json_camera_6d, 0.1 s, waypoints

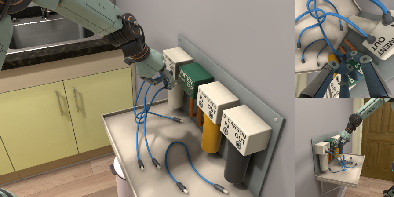R 59 -44 950, 51 56 65, 76 -64 -4, 20, tips 0 28 102, 12 5 148, -12 5 148. Camera 1564, -2 -82 -58
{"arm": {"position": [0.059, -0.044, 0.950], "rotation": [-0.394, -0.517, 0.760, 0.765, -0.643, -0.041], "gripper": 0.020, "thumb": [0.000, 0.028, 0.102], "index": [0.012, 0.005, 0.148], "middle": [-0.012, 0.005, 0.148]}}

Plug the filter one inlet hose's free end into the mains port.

{"arm": {"position": [0.066, -0.046, 0.950], "rotation": [-0.404, -0.513, 0.757, 0.783, -0.623, -0.004], "gripper": 0.005, "thumb": [0.000, 0.028, 0.102], "index": [-0.004, 0.002, 0.140], "middle": [0.004, 0.003, 0.140]}}
